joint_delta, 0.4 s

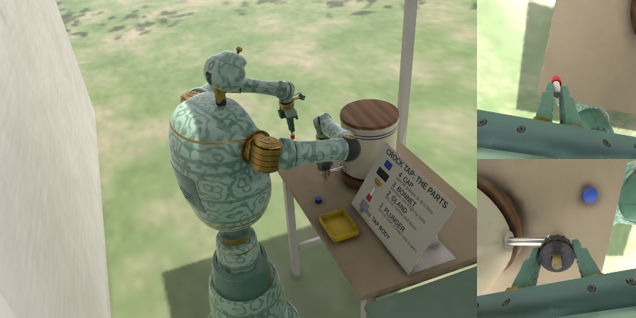R joints 78 19 -95 87 -133 96 -44, 460 -60 122, 0 0 -100, -100 8 0, 49. L joints 80 42 -88 94 105 -95 64, 503 212 173, 9 -3 -100, -31 -95 0, 11. Torso joints 417. Base. Camera -659 -1300 1341, 41 72 -56, 82 -56 -13

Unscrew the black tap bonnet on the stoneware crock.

R558491419496592422023488 L500500500500500500500490 B500500500
